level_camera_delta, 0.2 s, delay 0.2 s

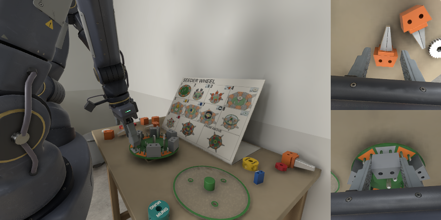R -119 212 496, 20 97 13, -54 0 84, 45. L -208 235 704, 0 100 0, -91 0 42, 49. Base. Camera 300, 0 24 97, 100 2 0

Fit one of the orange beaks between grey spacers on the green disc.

R499511500500500500490 L500511500
